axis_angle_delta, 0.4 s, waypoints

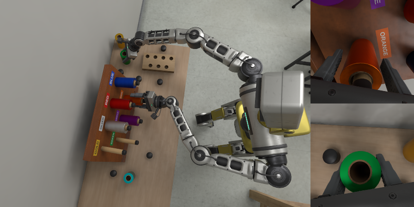R 632 -513 64, 54 1 -84, 3 -100 0, 50. L 590 -208 145, 91 -27 -31, 14 -52 85, 70. Base. Camera 512 81 1228, -3 -23 -97, -99 13 0

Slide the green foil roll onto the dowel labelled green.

right position: 0.0 0.0 0.6; gripper: 4.6
left position: -0.7 0.2 0.2
base: 0.0 0.0 0.0
